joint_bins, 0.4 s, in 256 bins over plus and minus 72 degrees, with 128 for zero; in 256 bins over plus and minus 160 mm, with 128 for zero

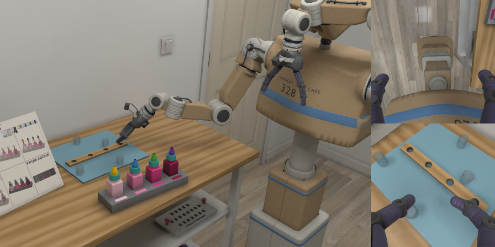R joints 23 7 24 85 42 -63 68, 461 -598 114, 43 -50 -75, -76 -65 0, 50, tips 0 -34 145, 0 33 146. L joints 156 -6 -111 89 -56 65 -77, 283 19 469, 0 0 -100, 0 -100 0, 126, tips 0 75 146, 0 -74 147. Torso joints 643. Base. Camera 1457 680 973, -66 -61 -44, -70 71 7

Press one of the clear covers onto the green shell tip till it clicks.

142 138 139 86 120 160 150 103 128 128 128 128 128 128 128 128 128 128 128 128 128 255 128 128 128 128 128 128 128 128 128 128
